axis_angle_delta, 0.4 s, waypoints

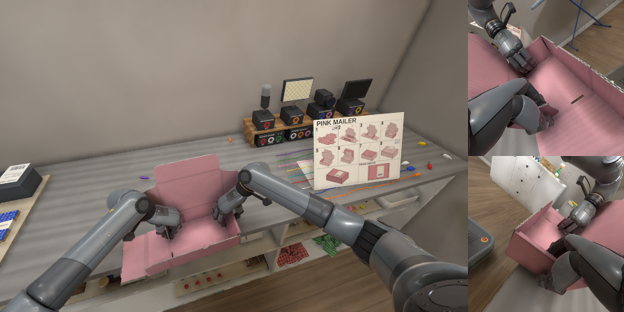R 521 -127 824, -1 0 -100, -4 100 0, 25, tips 18 29 122, 26 70 124, 6 71 124, -15 71 120. L 529 83 818, -2 9 -100, -5 99 9, 0, tips 15 -33 124, 23 -47 124, 6 -48 123, -13 -49 121. Base. Camera 128 -25 1476, 73 -22 -65, -29 -96 0

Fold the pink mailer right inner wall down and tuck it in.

right position: 0.2 -0.3 -0.1; rotation: 0.97 0.23 0.10 0.1; gripper: 0.8; thumb: 0.1 1.1 -0.3; index: -0.1 -1.1 -0.3; middle: 0.0 -0.7 -0.1; ring: 0.0 0.0 0.0
left position: -0.3 0.2 -1.3; rotation: -0.12 0.94 -0.30 1.1; thumb: 0.3 -1.5 -0.4; index: -0.1 0.6 -0.2; middle: 0.0 0.2 -0.1; ring: 0.0 0.0 -0.1
base: 0.0 0.0 0.0
